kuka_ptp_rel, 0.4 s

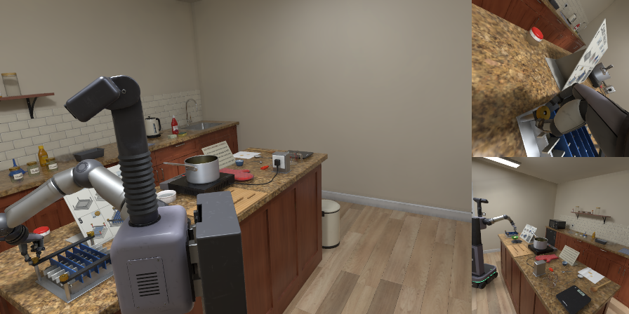R joints 123 41 30 78 -87 -84 128, 524 -387 92, 0 0 -100, -23 -97 0, 14, tips 11 20 105, 13 55 105, 5 38 53, -9 36 47. Torso joints 825. Base. Camera -100 666 657, -8 -96 -26, -99 11 -8

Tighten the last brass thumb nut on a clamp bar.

PTP_REL {A1 -0.05, A2 -0.03, A3 0.00, A4 -0.06, A5 0.01, A6 0.03, A7 -0.02}
GRIP(22.1)
SET_thumb({thumb_x 1.0, thumb_y -3.8, thumb_z 0.0})
SET_index({index_x 0.1, index_y 4.5, index_z -0.1})
SET_middle({middle_x 0.0, middle_y -1.2, middle_z 8.2})
SET_ring({ring_x 0.0, ring_y -2.3, ring_z 7.2})
